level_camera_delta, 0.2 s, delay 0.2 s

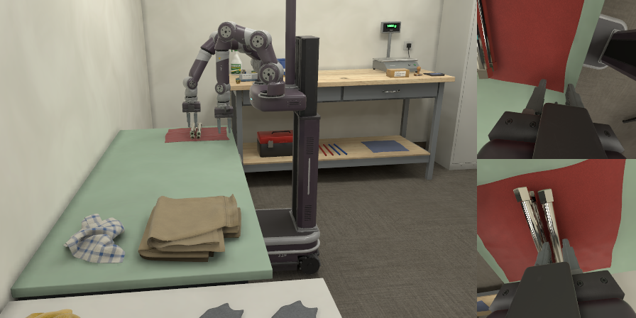R -262 554 2216, -1 100 0, -100 -1 -6, 25. L -87 566 2123, 0 100 0, 100 0 8, 41. Base. Camera 759, -1 32 95, 100 2 0

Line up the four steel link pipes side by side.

R500484501 L500500500 B500500500
